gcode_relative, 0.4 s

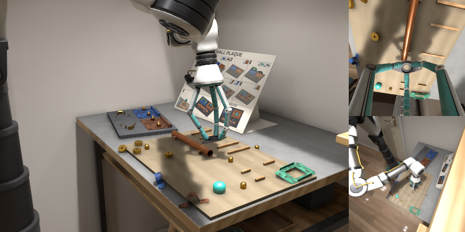R 454 -397 71, -6 -21 -98, 82 -57 7, 32, tips 0 -22 199, 18 11 199, -21 11 199. Base. Camera -274 -927 406, 69 66 -29, 69 -73 -1

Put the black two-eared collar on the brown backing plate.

G91 G1 X24.0 Y101.6 Z0.1 A5.6 B1.4 C21.8 S16.5
